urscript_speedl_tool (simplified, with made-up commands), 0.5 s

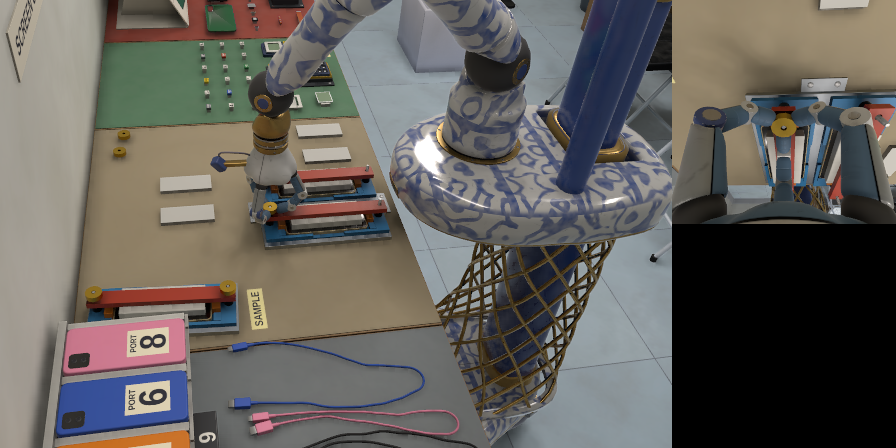R -65 846 988, 0 100 -1, 35 1 93, 20, tips 0 -19 132, 15 9 132, -16 9 132. Base. Camera 892, 4 66 75, 100 -7 0

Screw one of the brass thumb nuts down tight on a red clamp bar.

speedl(in_tool([-0.002, -0.002, 0.000, -0.01, 0.00, 1.78]), a=5)
rq_move(215)
set_thumb([0.000, -0.016, 0.008])
set_index([0.023, 0.013, 0.016])
set_middle([-0.022, 0.007, 0.012])
set_base([0.000, 0.000, 0.000])
